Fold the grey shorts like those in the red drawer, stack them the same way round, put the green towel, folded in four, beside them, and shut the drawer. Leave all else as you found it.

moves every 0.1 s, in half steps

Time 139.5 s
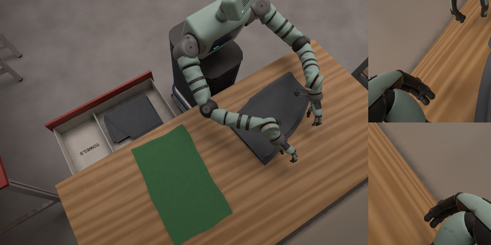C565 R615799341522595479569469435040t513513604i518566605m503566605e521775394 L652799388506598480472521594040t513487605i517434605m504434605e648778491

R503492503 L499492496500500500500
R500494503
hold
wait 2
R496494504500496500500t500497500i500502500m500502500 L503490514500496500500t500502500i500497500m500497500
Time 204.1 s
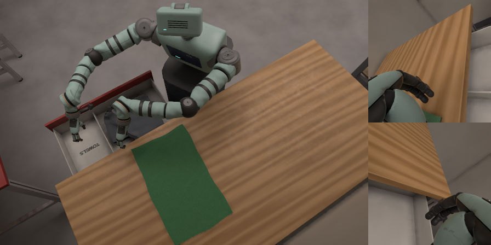C565 R367792365500600500488500401049t513508605i518571605m503571605e377762460 L420792358500600500516500599050t512492604i518430605m503429605e500746381

B504496552
B504495560
B505494566
B506494571
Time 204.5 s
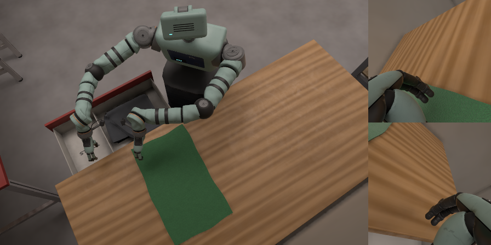C565 R389792341500600500506500400049t513508605i518571605m503571605e382762436 L443792343500600500498500600050t512492604i518430605m503429605e517746380

B506494574
B506494574
B506494572
B505495569
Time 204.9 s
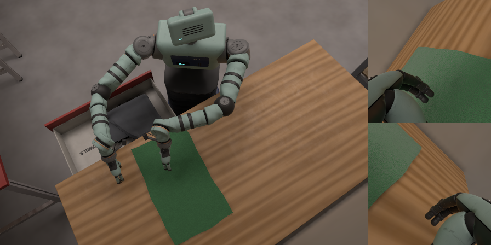C565 R423792316500600500528500404049t513508605i518571605m503571605e395762407 L475792331500600500475500597050t512492604i518430605m503429605e539746384

B505495563
B504495555
B503496546
B503497535
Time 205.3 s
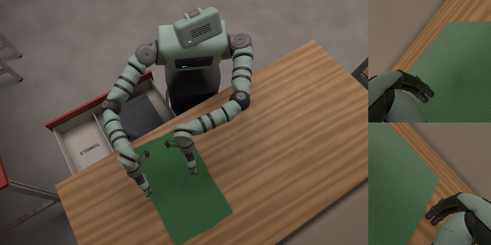C565 R452792303500600500545500410049t513508605i518571605m503571605e409762388 L501792327500600500459500591050t512492604i518430605m503429605e555746390

B502498523
B501499511
hold
hold
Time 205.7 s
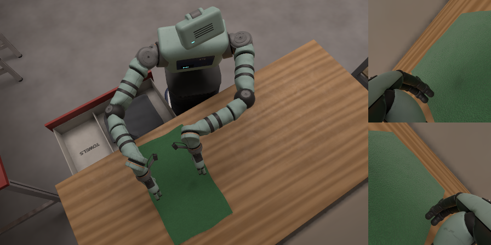C565 R460792301500600500548500413049t513508605i518571605m503571605e413762383 L508792326500600500455500589050t512492604i518430605m503429605e559746392

hold
hold
R503506503 L503506503
R501518501 L503518503500498500500
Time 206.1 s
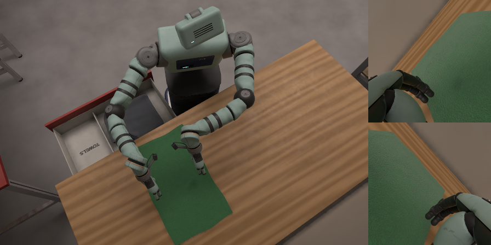C565 R460793301500600500548500412049t513508605i518571605m503571605e413763384 L508793326500600500455500589050t512492604i518430605m503429605e559746392

R501528501 L503528503500496500500
R501534501 L503534503
R501536501 L504536501499498501500
R501536501 L504536501499496501500
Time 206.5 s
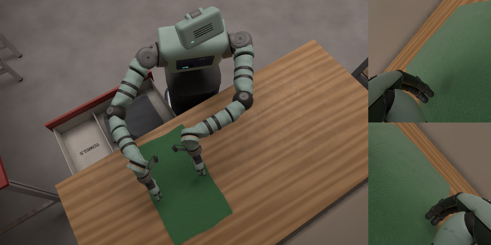C565 R460801300500600500548500412049t513508605i518571605m503571605e413766384 L508801326500600500453500588050t512492604i518430605m503429605e558751392

R501528501499502501500 L503530503
R503520503 L501520504
R501512504500500500500 L501512504
R501506504 L501506504
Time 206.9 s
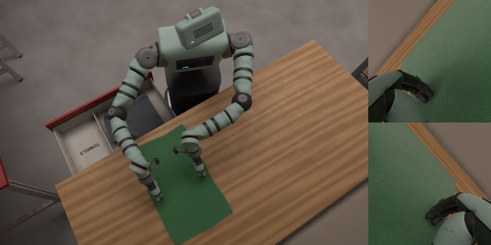C565 R460806300500600500548500412050t513508605i518571605m503571605e413769385 L508806326500600500452500588050t512492604i518430605m503429605e557754392

L503504503
R501502501t500499500
Li500499501
hold
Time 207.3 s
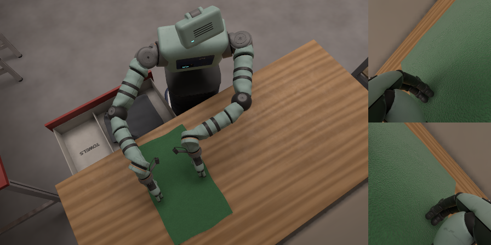C565 R460807300500600500548500412050t512508604i518571605m503571605e414769385 L508807326500600499452501588050t513492604i518430605m503429605e557754392

hold
Rt500505500i500494500m500495500 Lt500494501i500504500m500505501
L501504501t500494500m500505500
R500504503
Rt500505500i500495500m500495500 Li500505500m500505500
